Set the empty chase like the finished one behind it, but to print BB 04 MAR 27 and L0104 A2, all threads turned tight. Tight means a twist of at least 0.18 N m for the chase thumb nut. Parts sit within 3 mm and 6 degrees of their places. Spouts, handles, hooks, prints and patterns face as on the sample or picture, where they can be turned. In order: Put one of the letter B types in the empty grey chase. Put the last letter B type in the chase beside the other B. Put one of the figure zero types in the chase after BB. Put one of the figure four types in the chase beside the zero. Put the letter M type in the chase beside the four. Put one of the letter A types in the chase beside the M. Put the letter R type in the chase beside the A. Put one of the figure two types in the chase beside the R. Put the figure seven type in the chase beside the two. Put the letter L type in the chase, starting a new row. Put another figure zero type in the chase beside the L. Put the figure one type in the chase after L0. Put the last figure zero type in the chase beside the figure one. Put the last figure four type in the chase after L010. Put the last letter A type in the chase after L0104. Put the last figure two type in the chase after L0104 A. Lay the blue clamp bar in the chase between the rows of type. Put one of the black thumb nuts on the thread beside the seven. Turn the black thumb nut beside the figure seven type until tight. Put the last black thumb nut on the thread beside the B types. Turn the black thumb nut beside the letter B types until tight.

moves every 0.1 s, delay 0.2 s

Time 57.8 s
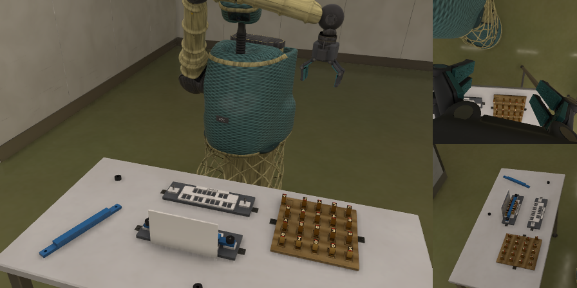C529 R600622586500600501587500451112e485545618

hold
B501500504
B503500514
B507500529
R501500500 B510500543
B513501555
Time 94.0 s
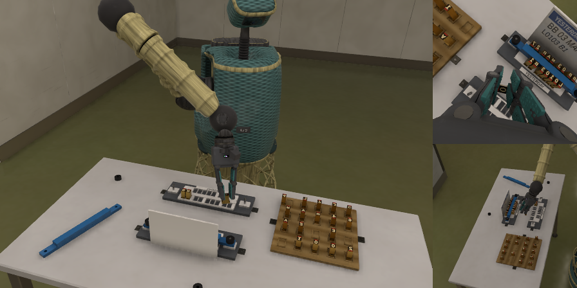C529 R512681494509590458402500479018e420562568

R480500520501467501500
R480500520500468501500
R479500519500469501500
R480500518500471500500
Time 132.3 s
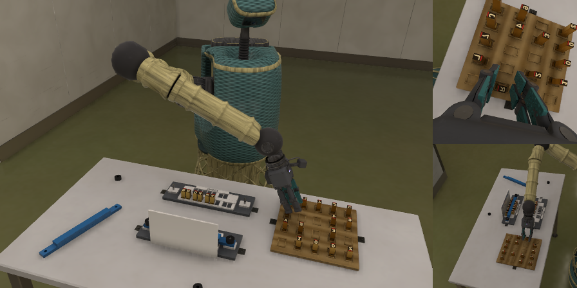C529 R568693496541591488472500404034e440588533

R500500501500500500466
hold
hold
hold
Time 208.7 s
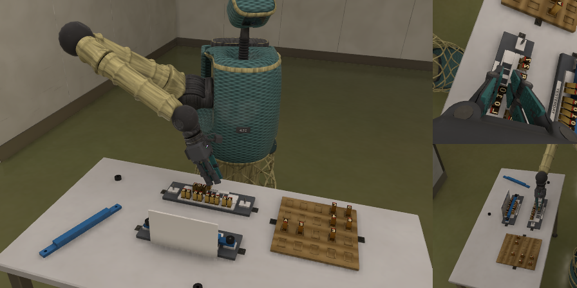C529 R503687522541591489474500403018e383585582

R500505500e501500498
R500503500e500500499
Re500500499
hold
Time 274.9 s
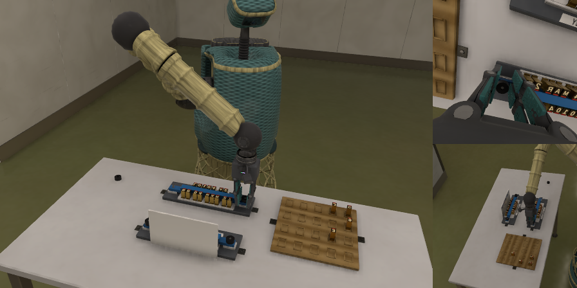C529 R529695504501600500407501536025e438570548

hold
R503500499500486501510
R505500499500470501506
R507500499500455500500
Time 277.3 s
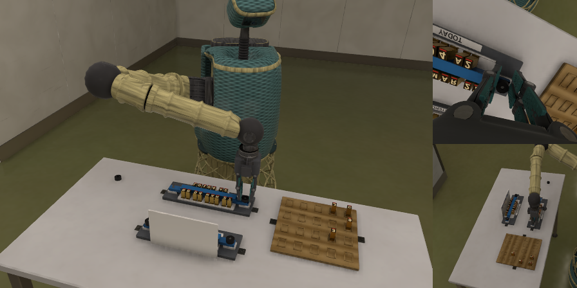C529 R531695512500600500597500477026e417605535

R506500495501553500500
R505500494500553499500
R504500493500555499500
R503500492500555500500
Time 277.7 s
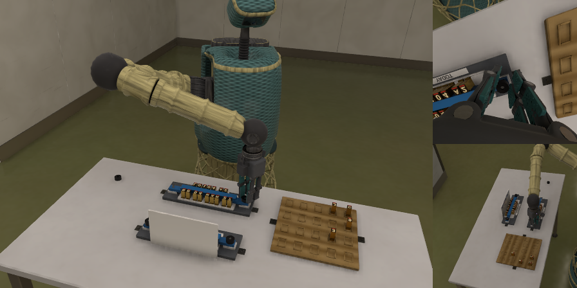C529 R534695510500600501555501416025e422598536

R501500492500555500500e510484505
R499500492500556500500
R498500492500556499500
R496500493500556500500
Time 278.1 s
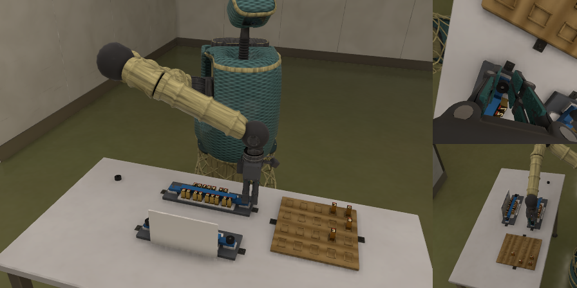C529 R534695507500600501475501403025e427591537

R495500494500556500500
R494500496499556500500
R493500497499555500500
R493500499500555500500
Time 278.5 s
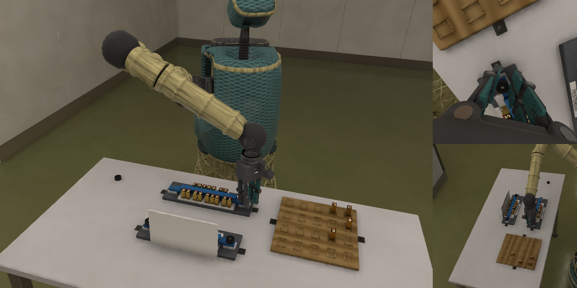C529 R532695504501600501411501454025e431582541

R493500500500552500500
R494500501500544500500
R497500501500524501510
R501500499500495501500
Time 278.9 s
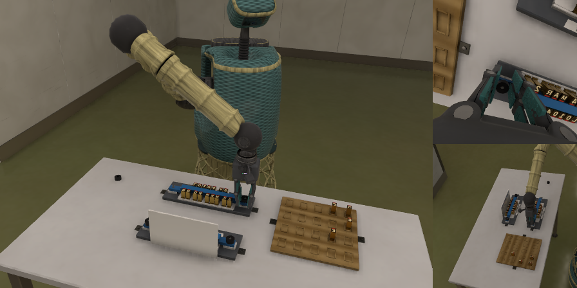C529 R529695504501600500405501530025e436572547

R505500499500469501505
R507500499500452500500
R508500500500444500500
R508500502500443500500
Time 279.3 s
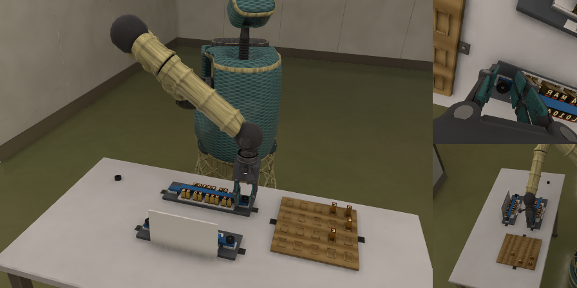C529 R530695504500600500401500513032e437572547

R508500503499443500500
R507500505499444500500
R505500507500445501500
R504500507500445501500
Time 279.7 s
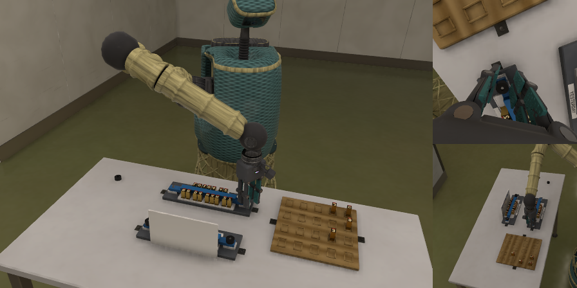C529 R533695505500600500425500434031e431583541

R503500507500444500500
R501500508500444500500
R499500508500444500500
R497500508500445500500
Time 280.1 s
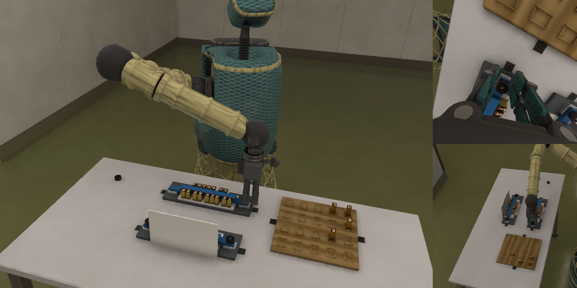C529 R535695508500600500498500400031e426592537

R496501507500446500500
R495500506500447500500
R494500505500447501500
R494500503499452501500
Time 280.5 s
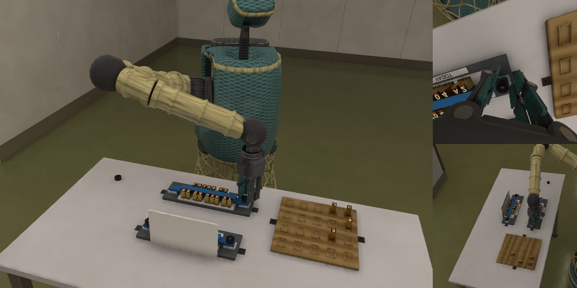C529 R533695511500600500572500430031e421600535

R495501502500459500494
R498500501500482500500
R502500500500511500493
R505500499500534500500
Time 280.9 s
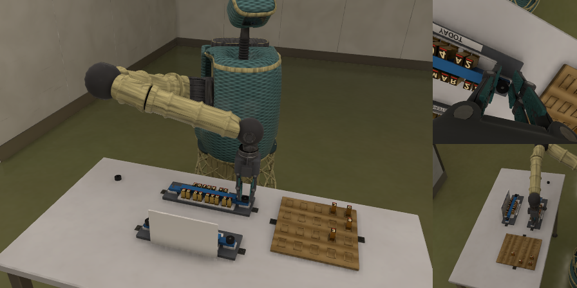C529 R531695512500600500599500484026e416605535

R507500497500547500500
R507500496501552500500
R506500494501552500500
R505500493500553499500e510486502
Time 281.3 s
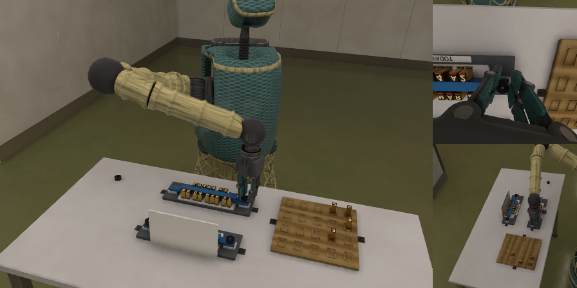C529 R533695511500600500580500440024e419602535

R503500493500554500500
R502500492500555500500
R500500492499555500500
R499500492499555500500
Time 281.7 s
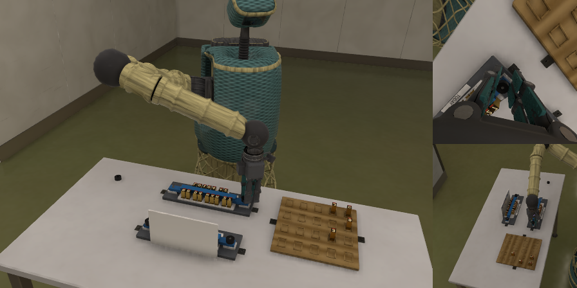C529 R534695509500600501512501401024e424595536

R497500493500555500500
R496500493500555500500
R494500495500555500500
R493500496500555500500
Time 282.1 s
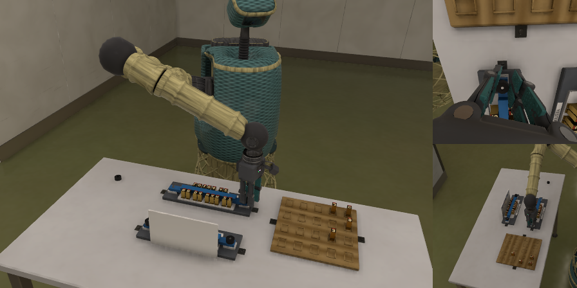C529 R533695505500600501435501424024e429587539

R493500498500556500500
R493500499500556500500
R493500501500550500500
R495500502500540501500
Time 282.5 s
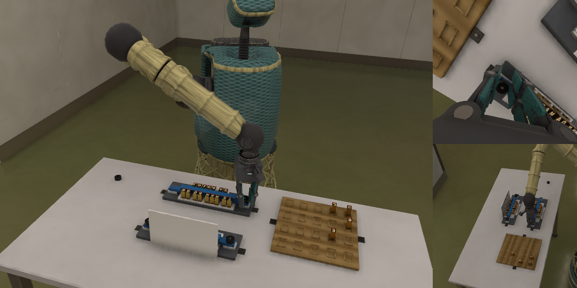C529 R530695504501600500400501497024e433577544

R497500501500524501500
hold
hold
R502500499500486500510
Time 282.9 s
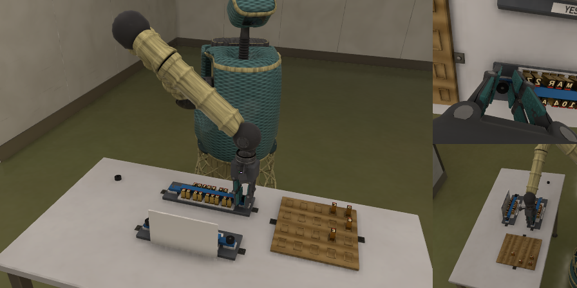C529 R528695504500600500411500545024e438569549

R505500499500470501507
R507500499500456501500
R508500500500447500500
R508500501500443500500
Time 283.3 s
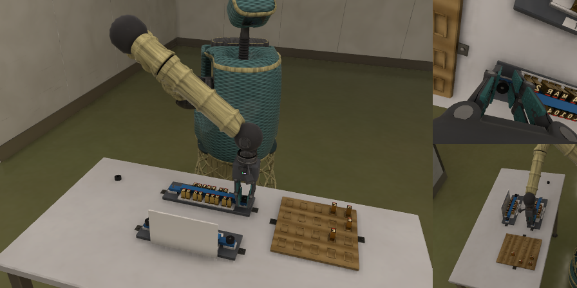C529 R529695504500600500402500518024e437572547

R507500502499444500500
R507500505499444500500
R506500507500445500500
R504500507500445500500
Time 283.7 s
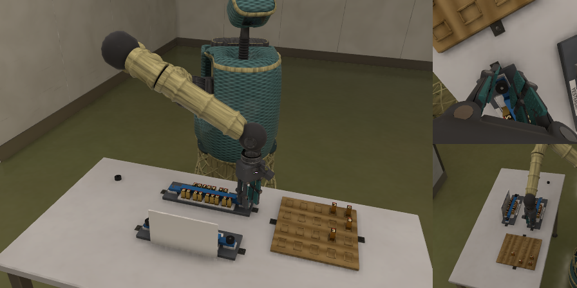C529 R533695505500600500421500439031e431583541

R503500507500444500500
R501500508500445501500
R500500508500445501500
R499500507500446500500
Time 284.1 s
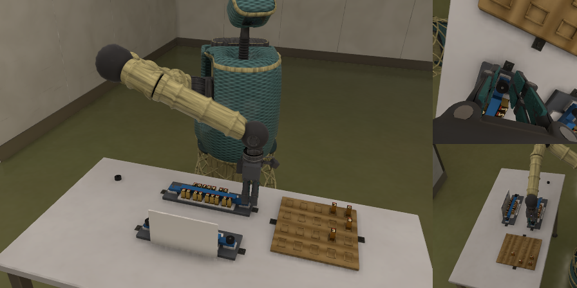C529 R534695508500600500492500400031e426592537

R497500507500446500500
R495500506500447500500
R494501505500447500500
R494500504499450500500
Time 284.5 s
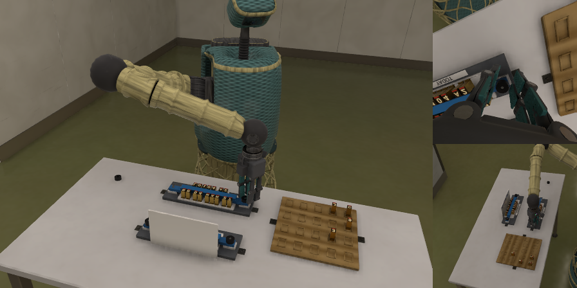C529 R533695511500600500567500425031e422599535

R495500503499456501500
R497500501500470501494
R501500500501500500500
R504500499500527500493
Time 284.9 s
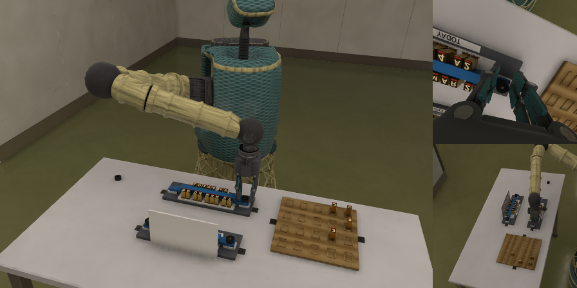C529 R531695512500600499599500485030e417605535

R506500498500543500500e509489500
R507500497500551500500e510489500
R506500495500553499500e511485502
R505500494500553499500e512483503
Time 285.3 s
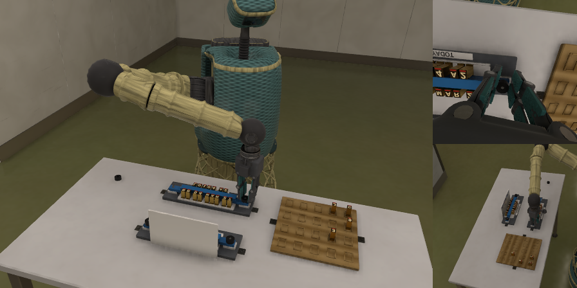C529 R533695512500600500584500445024e419603535

R504500493500554499500
R503500492500555499500
R501500492500556500500
R500500492500555500500
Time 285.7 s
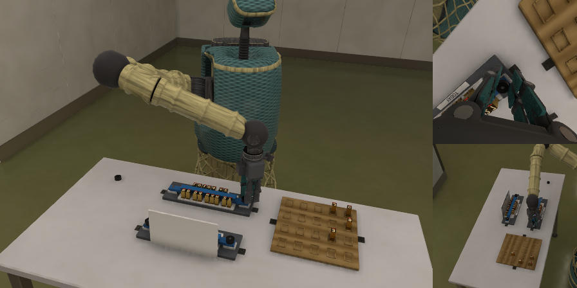C529 R534695509500600500519500402024e424596536

R498500492500556500500
R496500493500556500500
R495500494500555500500
R494500495500555500500
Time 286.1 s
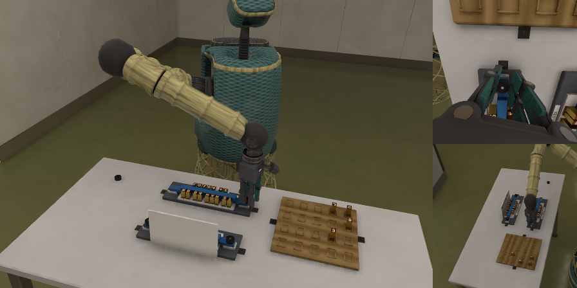C529 R533695506500600501439500420024e428588538

R493500497500556500500
R493500499500556500500
R493500500500553500500
R494500501500545500500
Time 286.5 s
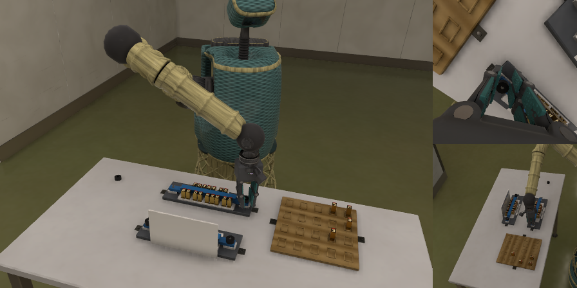C529 R531695504500600501400501491024e432579543

R497500501500527501510
R501500500500497501504
R504500498500471500507
R506500498499455500500
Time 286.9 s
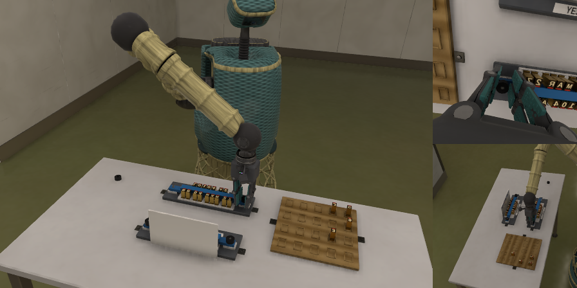C529 R529695504500600500409500542030e437570548

R507500500499447500500
R509500502500444501500
R508500503500444501500
R507500505500444500500
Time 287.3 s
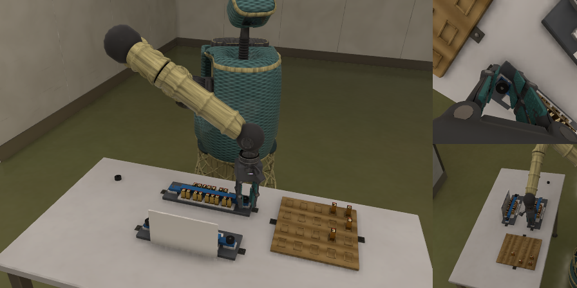C529 R531695504500600500403500475031e432578543

R505500506500445500500
R504500507500444500500
R503500507499444500500
R501500508499445500500
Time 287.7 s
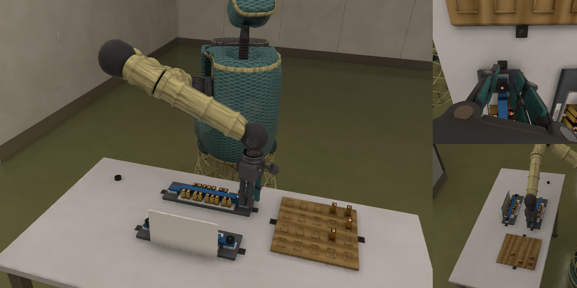C529 R534695506500600500454500411031e428588538

R500500509500445500500
R498500508500445501500
R496501507500446501500
R496500506500447500500
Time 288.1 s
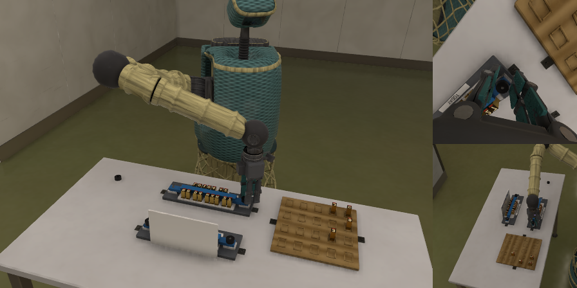C529 R534695510500600500535500406031e424596536

R495500505500447500500
R494500503500450501500
R494500502500457501500
R497500501500476500493
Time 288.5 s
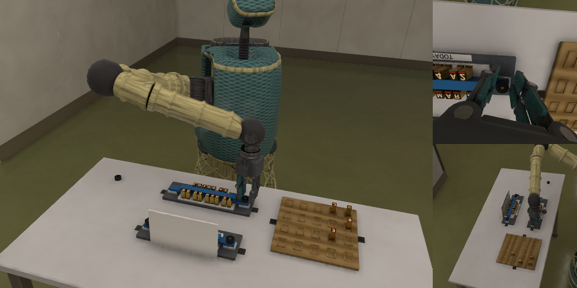C529 R532695512500600500591500459031e419603535

R501500500500505500500
R505500499500530500489e507494499
R507500497500545500500
R507500496500551500500
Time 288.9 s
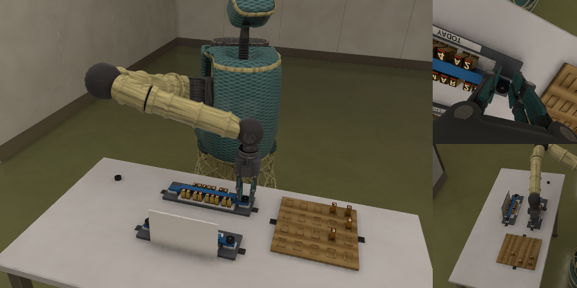C529 R531695512500600500597500475026e417606535

R506500495500553500500
R505500494500553499500
R503500493500554499500
R502500492500554499500
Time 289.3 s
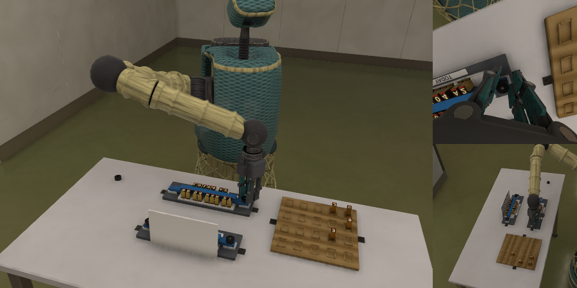C529 R534695510500600500553500415025e421600535

R501500492500555500500
R499500492500555500500
R497500492500555500500
R496500493500555500500
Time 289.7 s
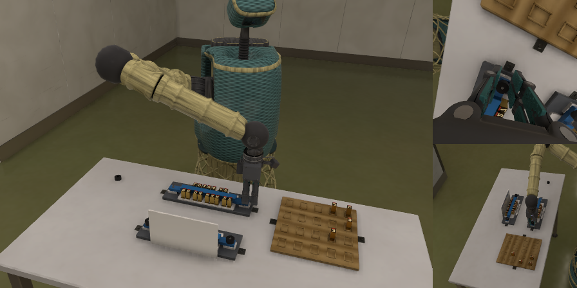C529 R534695508500600500485500401025e426592537

R495500494500555500500
R494500496500555500500
R493500497500555500500
R493500499500555500500
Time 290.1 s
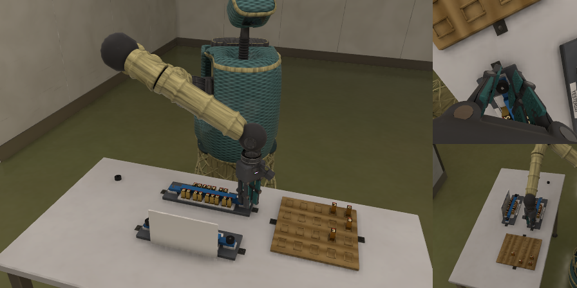C529 R532695504500600500412500453025e430584540

R493500500500550500500e511479512
R494500501500542500500e510482511
R496500501500529500500e509487508
R499500501500514500500
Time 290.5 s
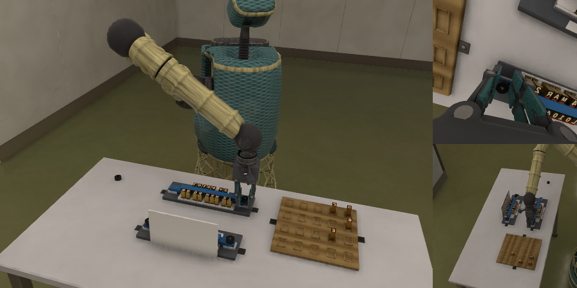C529 R529695504501600500404501528025e435574546

R500500500
hold
hold
R502500499500486501510
R504499498500471501506
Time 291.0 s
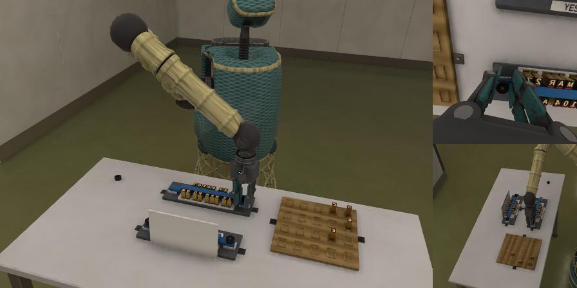C529 R528695504501600500411501546025e437571548

R506500499500459500500
R507500500500451500500
R508500501500448500500
R508500502499447500500
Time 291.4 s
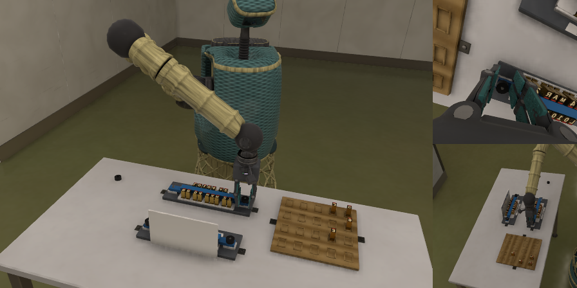C529 R530695504500600500400500510031e434576545

R507500504499446500500
R506500506500446500500
R505500507500447501500
R504500507500447500500
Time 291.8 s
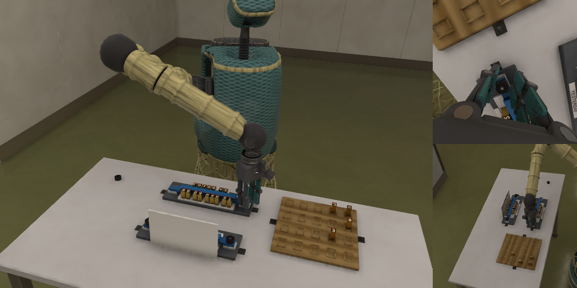C529 R533695505500600500423500436031e429586539

R502500508500447500500
R500501507500448500500
R500500506500455500500
R499500505500468500493
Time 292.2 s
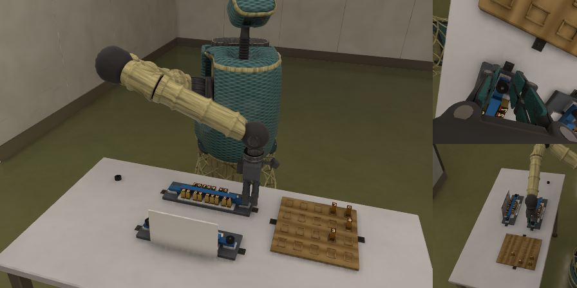C529 R534695508500600500492500400031e425594536

R500500501500494500500
R501500497500520500489
R502500494500539500500
R501500493500550500500
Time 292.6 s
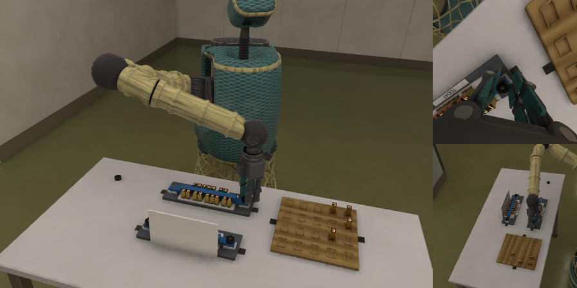C529 R534695510500600500535500406026e423598535

R499500492500554500494
R498500492500554500500
R497500493500554500500
R495500494500553500500
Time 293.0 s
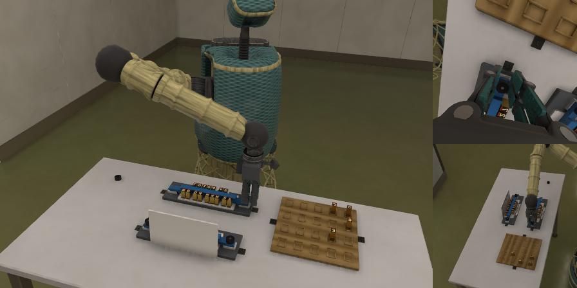C529 R534695507500600500469500405025e426591537

R494500495500553500500
R493500497500553500500
R493500498500553500500
R493500500500552500500
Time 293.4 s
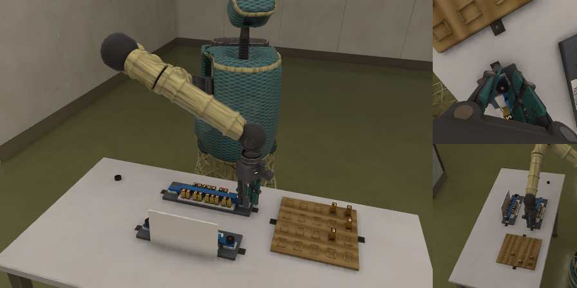C529 R532695504500600500410500457025e430583541

R494500501500544500500
R496500501500535500500
R498500501500519500500e505493504
R499500500500506500500
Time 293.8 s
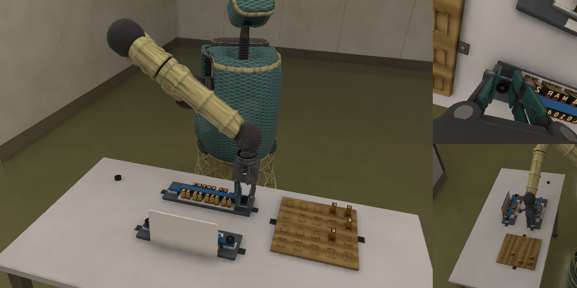C529 R529695504501600500403501523025e435573546

hold
hold
R502500499500486501510
R505500498500470501506
